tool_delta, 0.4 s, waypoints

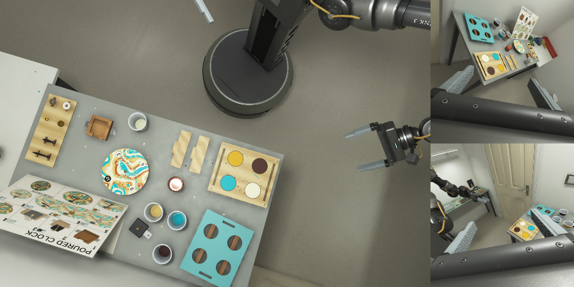R 45 771 441, 51 29 -81, -84 -2 -54, 110. L 433 997 107, -83 50 -25, -48 -44 76, 110. Base. Camera 1344, 1 99 13, 100 -1 0

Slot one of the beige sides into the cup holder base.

R500499500500500500500 L499500499500500500500 B500500635
